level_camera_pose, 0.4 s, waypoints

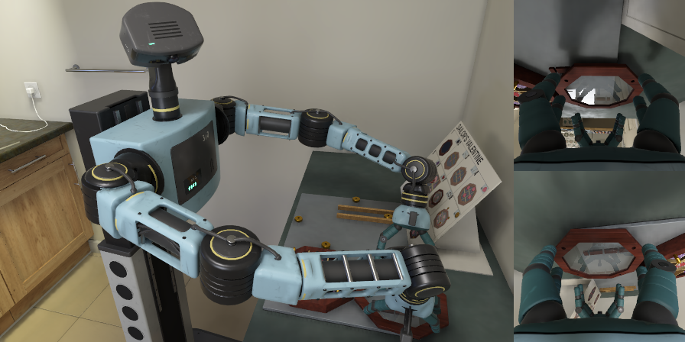R 275 604 545, 14 88 45, -93 -4 36, 112, tips 18 -66 131, 19 66 131, -19 66 131, -19 -66 131. L 334 600 695, -18 90 -39, 93 4 -36, 106, tips 19 61 131, 19 -61 131, -19 -61 131, -19 61 131. Base. Camera 662, -2 44 90, 100 4 0
R569651386514588545407496536112t500500500i500500500m500500500r500500500 L583650424482590461593504464106t500500500i500500500m500500500r500500500 B500500500

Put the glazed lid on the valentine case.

R569658386514588545407496536112t500500499 L583657423481590460593503464106
